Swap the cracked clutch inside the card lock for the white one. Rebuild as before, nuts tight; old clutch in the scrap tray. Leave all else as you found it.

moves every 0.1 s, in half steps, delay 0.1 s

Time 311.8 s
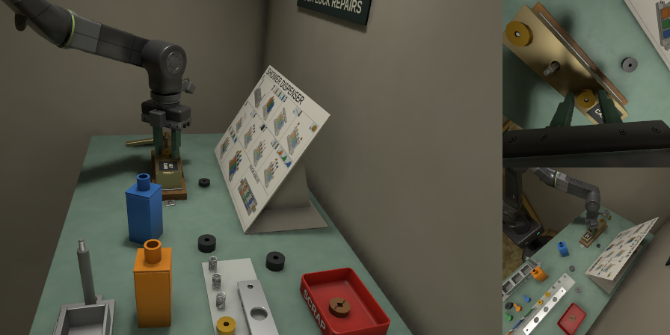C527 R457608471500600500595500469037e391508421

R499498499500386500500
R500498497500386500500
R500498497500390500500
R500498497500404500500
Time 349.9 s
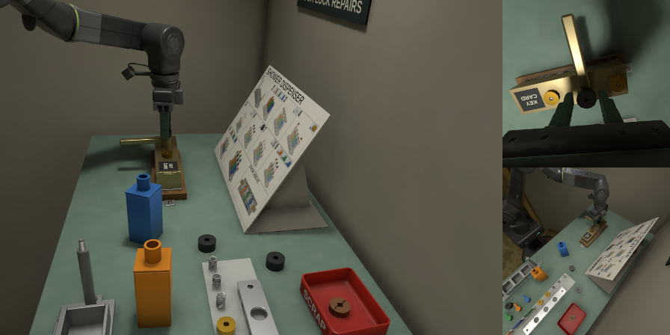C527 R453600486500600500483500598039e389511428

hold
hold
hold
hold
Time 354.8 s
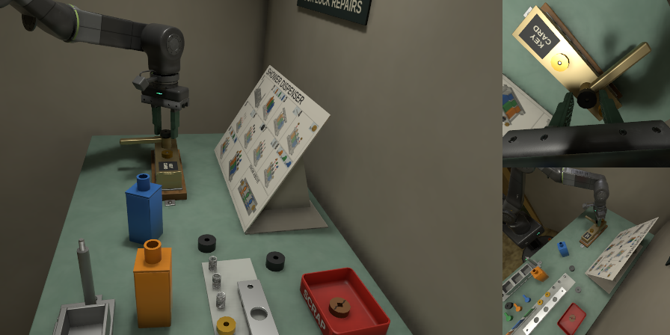C527 R453601487500600500405500532039e389511427

R497498497500388500500
R499498499500380500500
R499498499500378500500
R500498497500378500500
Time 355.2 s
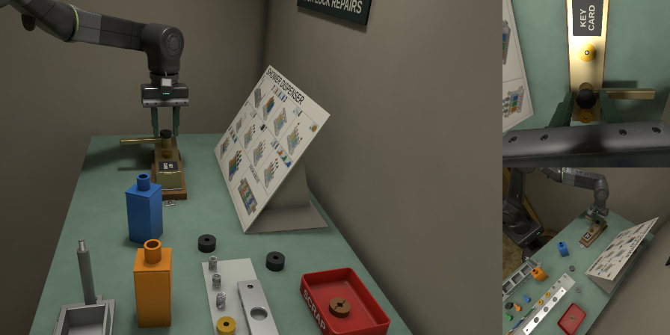C527 R453601487500600500410500457039e388511428

R500498497500378500500
R500498497500378500500
R497498497500378500500
R497498497499378501500
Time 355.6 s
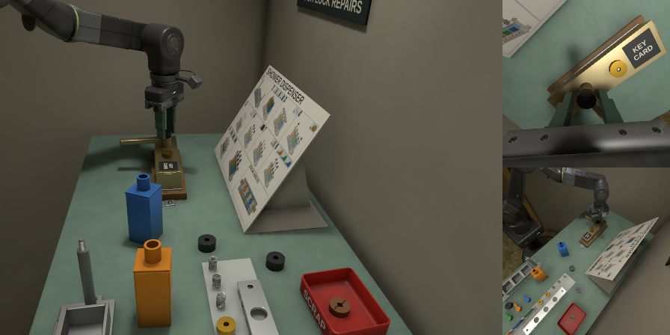C527 R453601487501600500478500403039e388511428

R499498499499378501500
R499498499501378501500
R498498496501378501500
R498498496500378500500
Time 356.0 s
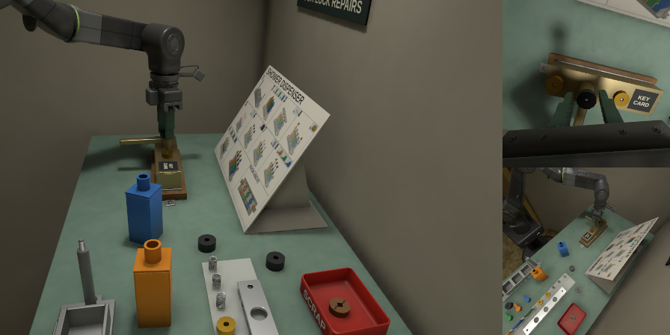C527 R453601487500600500562500422039e389511428

R499498499500378500500
R499498499500378500500
R500498497500376500500
R500498497500376500500
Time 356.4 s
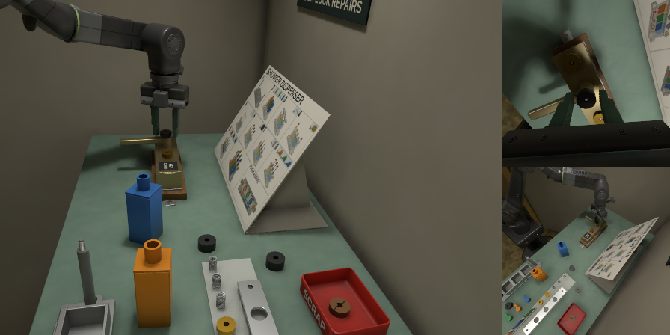C527 R453601487500600500600500500039e389511428

R499498499500378500500
R497498497501378501500
R497498497501378501500
R500498497501378499500
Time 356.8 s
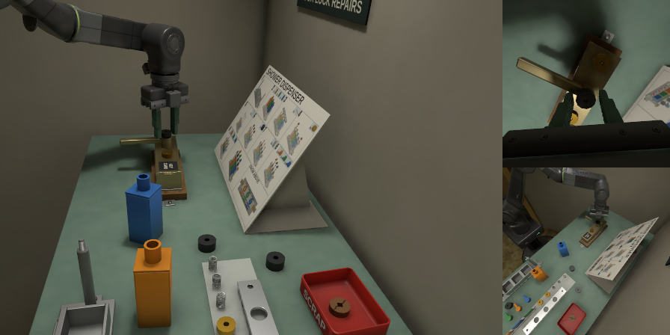C527 R453601487500600500562500578039e389511428

R500498497501382499500
R499498499500396500500
R499498499500418500461
R499498499500454500500
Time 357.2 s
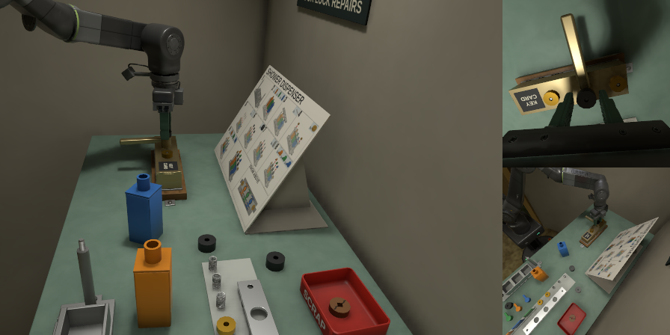C527 R453601487500600500483500599039e389511428

hold
hold
hold
hold
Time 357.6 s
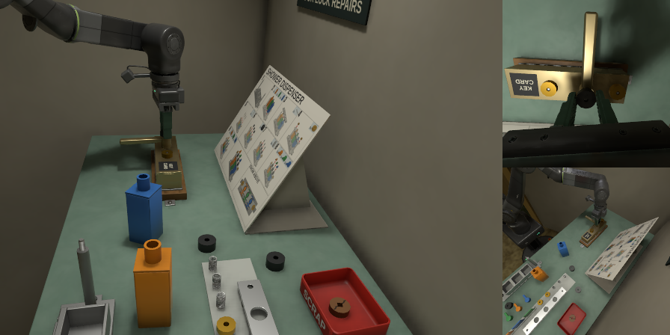C527 R453601487500600500463500593027e389511428

hold
hold
R497498497500530500500
R497498497500564500500
R497498497500594500500
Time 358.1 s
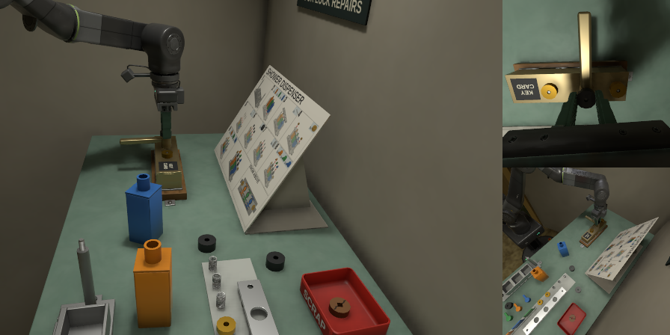C527 R453601487500600500485500599027e389511428

R497498497500612500500
R499498499501620499500
R499498499501622499500
R499498499500622500500
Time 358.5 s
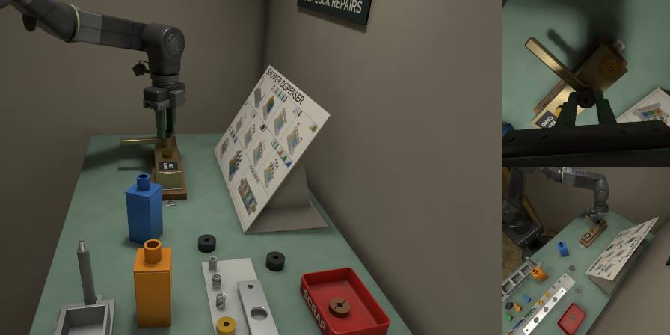C527 R453601486500600500564500577027e389511428

R499498499500622500500
R499498499499622499500
R499498499499622499500
R499498499499622499500
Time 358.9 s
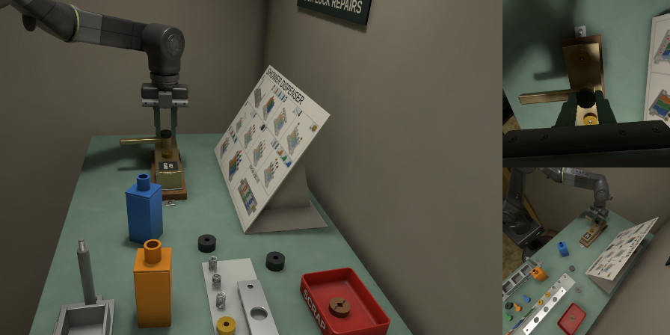C527 R453601486500600500600500509027e389511428

R499498499499622499500
R499498499499622499500
R499498499499622499500
R500498497499624499500
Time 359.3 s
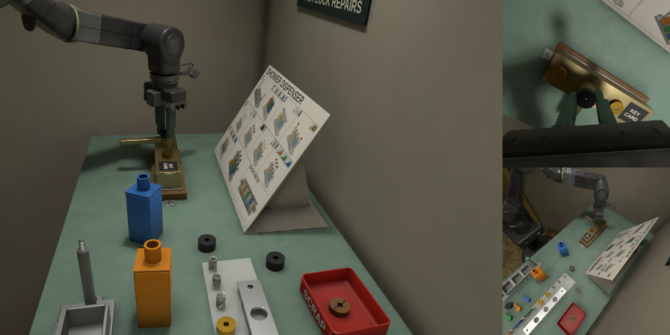C527 R453601486500600500561500420027e389511427

R500498497499624499500
R500498497500622500500
R500498497500622500500
R500498497500622500500
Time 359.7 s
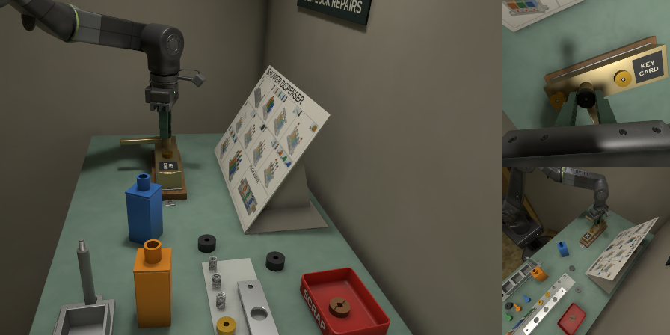C527 R453601487500600501486501401027e389511427

R500498497499622501500
R500498497499622501500
R500498497499622501500
R500498497499624501500
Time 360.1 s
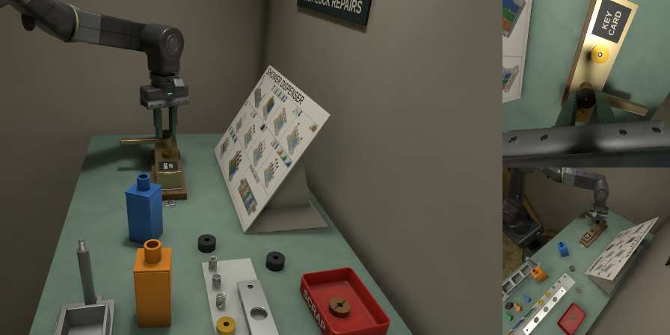C527 R453601487500600501414500449027e388511427

R500498497499620501500
R500498497499604501500
R498498496499582501512
R498498496500546500500
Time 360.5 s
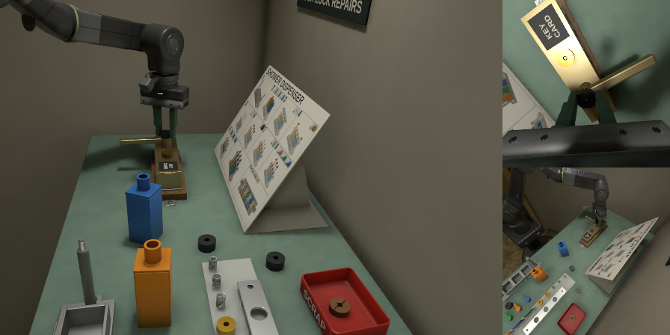C527 R453601487500600500404500527027e389511428

R498498496500516500500
hold
hold
R499498499
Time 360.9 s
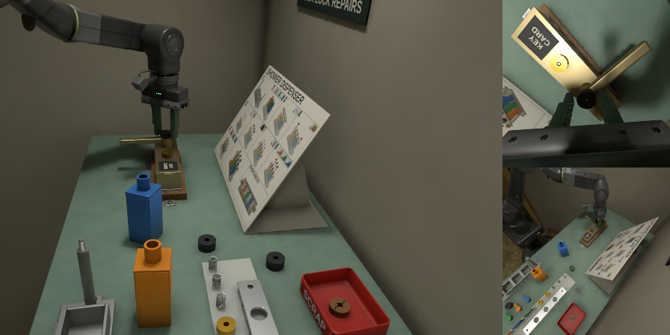C527 R453601486500600500408500540039e388511427

hold
hold
hold
R499498499500472500500
R499498499500440500500
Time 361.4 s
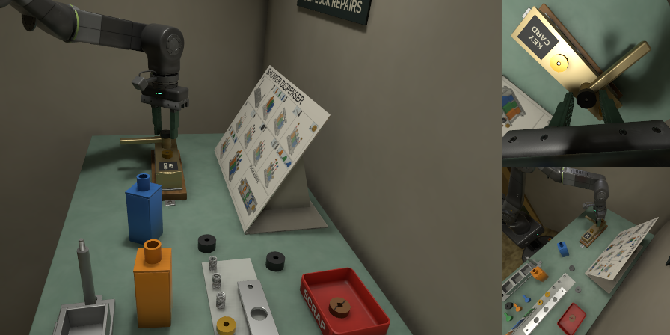C527 R453601487500600500405500532039e389511428

R497498497500412500500
R498498496500396500500
R500496497500388500500
R499498499500386500500
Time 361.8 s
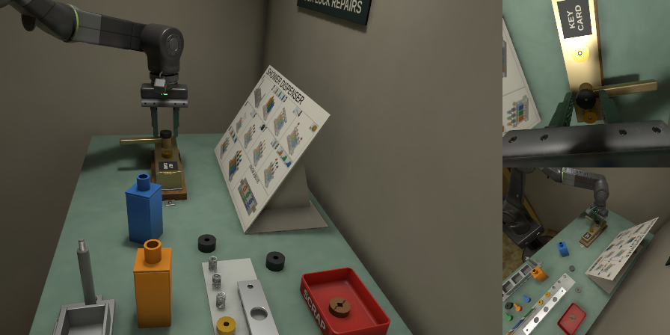C527 R453601486500600500404500472039e388511428

R499498499500386500500
R499498499500386500500
R500498497500386500500
R498498496500386500500
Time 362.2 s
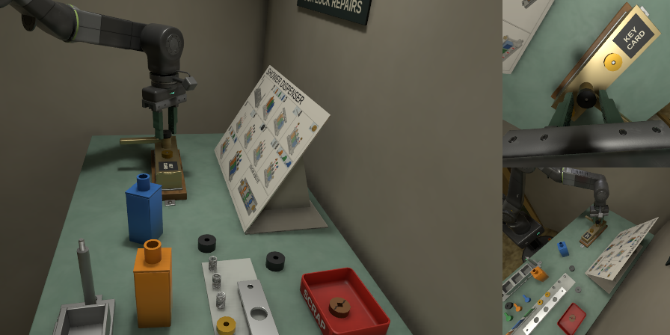C527 R453601487501600500457500410039e388511428

R498498496499386501500
R499498499499386501500
R499498499501386501500
R499498499501386501500
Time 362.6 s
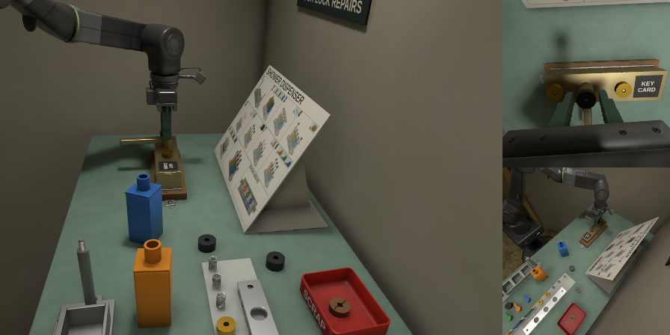C527 R453601487500600500538500408039e389511428

R498498496500386500500
R499498499500386500500
R499498499500386500500
R500498497500386500500
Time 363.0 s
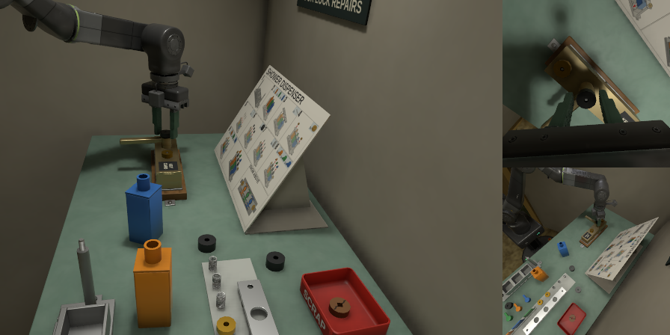C527 R453601487500600500594500467039e389511428

R498498496500386500500
R497498497500386500500
R499498499501386501500
R499498499501388501500
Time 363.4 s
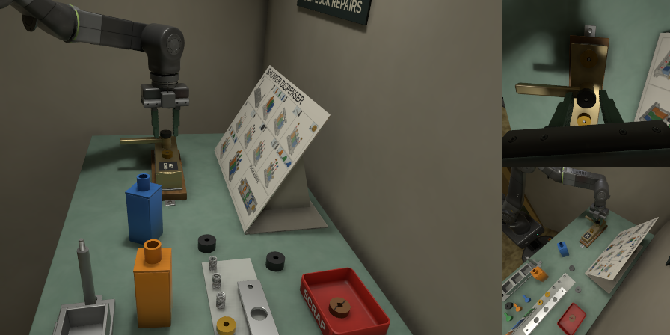C527 R453601487500600500582500557039e389511428

R500498497501404499500
R498498496501424499461
R497498497500456500500
R499498499
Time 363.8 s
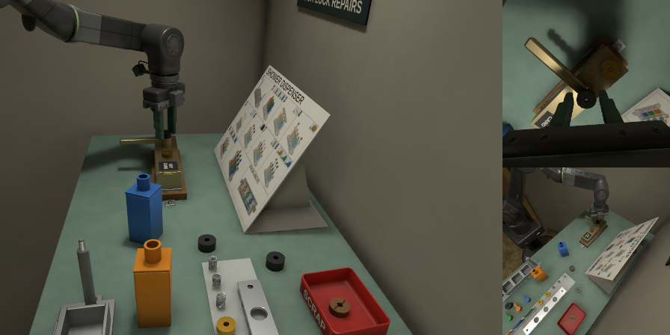C527 R453601486500600500542500591039e389511428

hold
hold
hold
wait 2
R500496497500530500500
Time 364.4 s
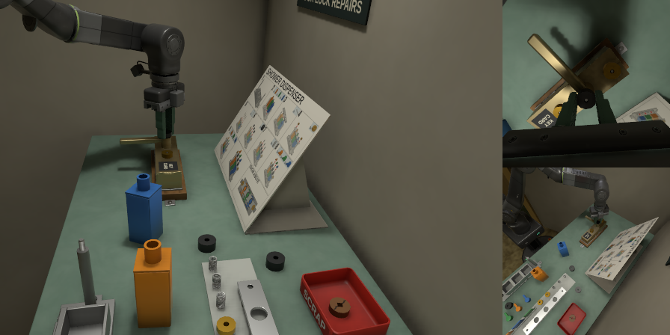C527 R453601487500600500539500592027e389511428

R500496497500562500500
R500498497500590500500
R500498497500606500500
R500498497500614500500
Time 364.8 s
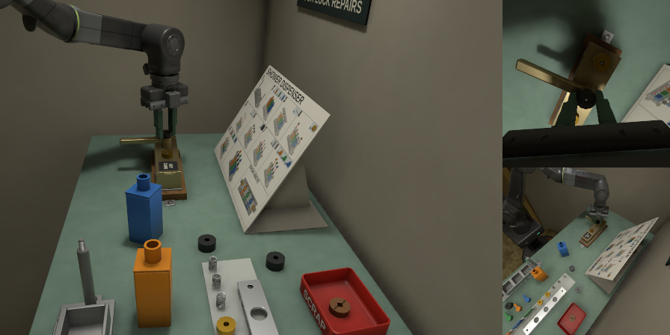C527 R453601487500600500584500554027e389511428

R500498497500618500500
R500498497499618499500
R500498497499616499500
R500498497499616499500
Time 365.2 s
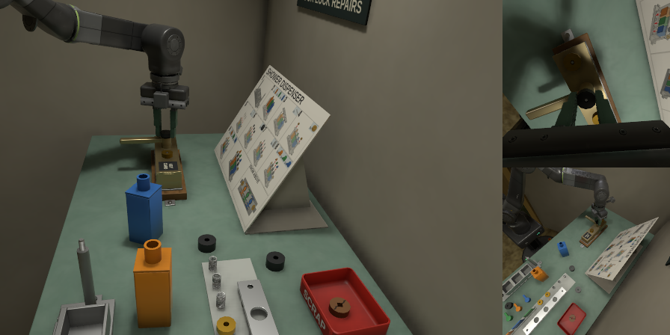C527 R453601487500600500596500471027e389511428

R500498497499618499500
R500498497499618499500
R500498497499616499500
R499498499499616499500
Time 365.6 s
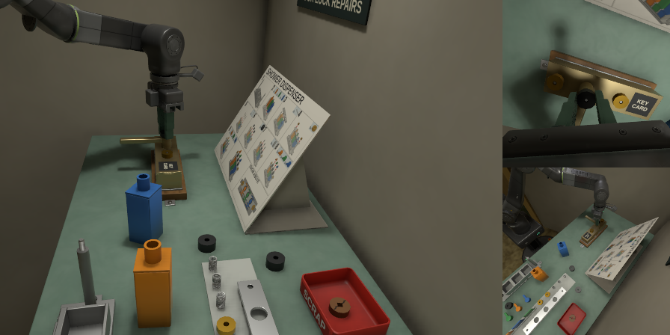C527 R453601487500600501550501413027e389511427

R499498499499618499500
R499498499499618501500
R500498497499612501500
R500498497497584500500
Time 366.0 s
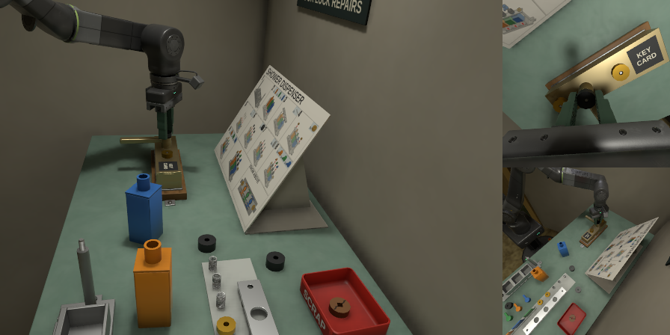C527 R453601487500600501468501405027e389511427

R499496499499556499500
R499496499500544500500
R499496499500542500500
R499496499500540500500
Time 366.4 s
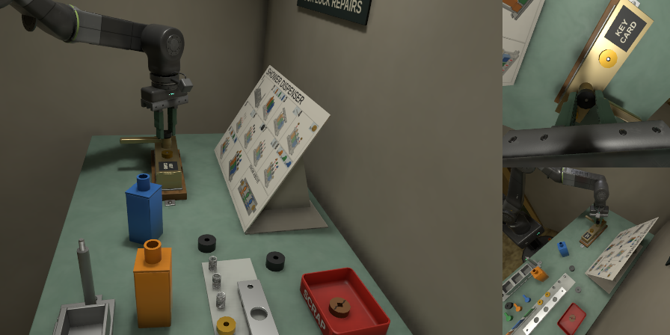C527 R453601487500600500432500426027e389511428

R499496499500540500500
R499496499500542500500
R499496499500542500500
R499496499500542500500
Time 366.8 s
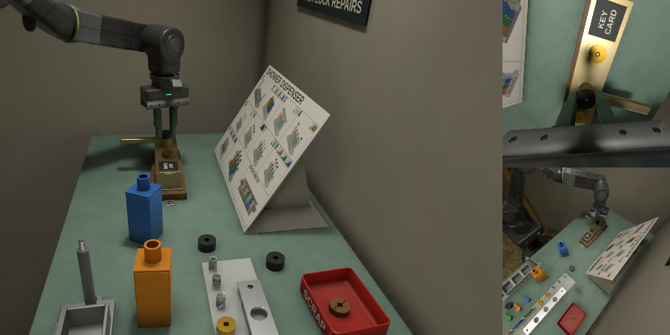C527 R453601487500600500415500447027e389511428

R499496499500540500500
R500498497500528500500
hold
hold
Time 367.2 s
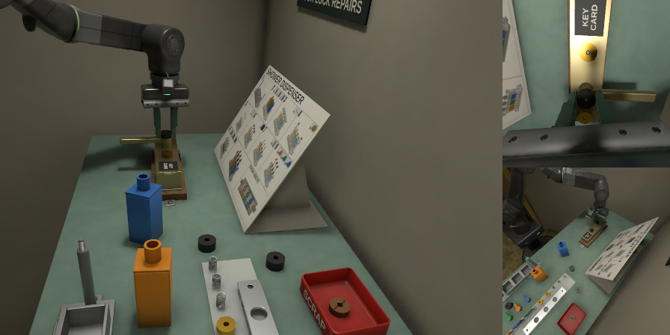C527 R453601487500600500407500464027e389511428

R500498497500506500516
hold
hold
hold
hold
